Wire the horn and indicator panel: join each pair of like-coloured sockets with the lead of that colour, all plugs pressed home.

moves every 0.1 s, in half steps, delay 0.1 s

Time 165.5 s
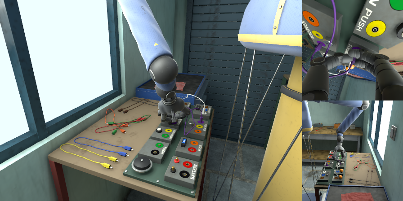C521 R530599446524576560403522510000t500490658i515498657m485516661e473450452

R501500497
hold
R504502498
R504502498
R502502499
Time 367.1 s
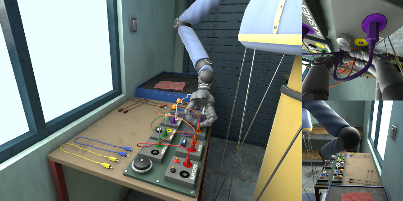C521 R553601429473570433596516478000t500490660i515501658m485518662e555489582

R504504498504500498500t500518487i500492494m500479489
R502504499504500498500t500520485i500490493m500477488
R504506498505500497500t500522483i500489492m500476487
R504506498505500497500m500475486
R503506497505500497500
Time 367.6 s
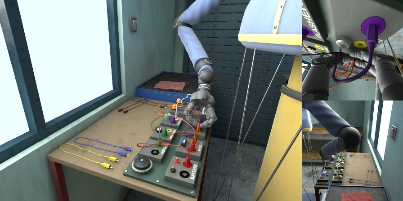C521 R553602430474572436596516479000t500491660i515500658m485518662e554490582

R503506497507500497500
R503508497
R503506497504500498500
hold
hold
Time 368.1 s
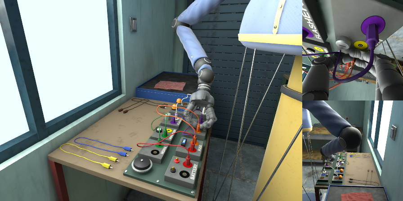C521 R553603429475575439597514479000t500491659i515500658m485518662e552490580

R504502498t500521483i500490492m500477487
R504500500t500512490i500498496m500483491
R504498500t500497497i500512501m500495496
R504496498t500489499i500516502m500501498
R504492498505498497500t500488499i500519503m500502498
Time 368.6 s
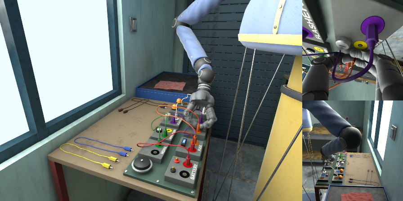C521 R553602429476576439597514479003t500487658i515508657m485517661e552490580

R503490497513500494500t500490501i500517503m500503499
R503490492521500488500t500497501i500509502
R504488489528498485500i500501500m500501500
R504486489532498483500t500501500
R503488492530500484500i500497500
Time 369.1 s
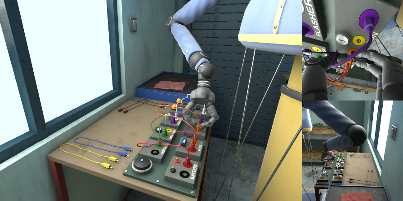C521 R554600428485588455598508482019t500479659i515521660m485520660e536488572

R504490494528500485500e375476410
R505490496526500486500e365470390
R501490497528498485500e373478378
R500490496530498484500e389492370
R500488496532500483500e406500363
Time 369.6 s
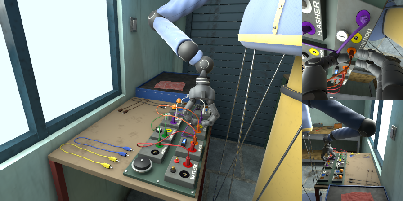C521 R555598428497597476599499483018t500479658i515519660m485520660e506485544

R502488495533500485500e423508372
R500492496523500492500e455506417
R501496497e481500465
Re493498490
hold
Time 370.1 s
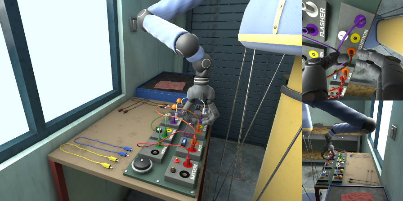C521 R554596427504599491598495482018t500479658i515519660m485520660e496486527

R504498498502500499500
hold
hold
R506496493
R508496490502500499500
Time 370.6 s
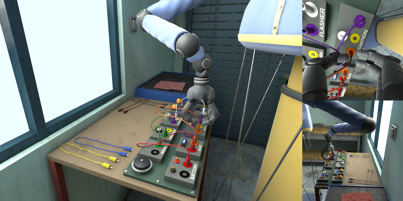C521 R555596427504600491598494482018t500479658i515519660m485520660e495486525

R509500491
R506504495
R504506498
R504508498
R504508498
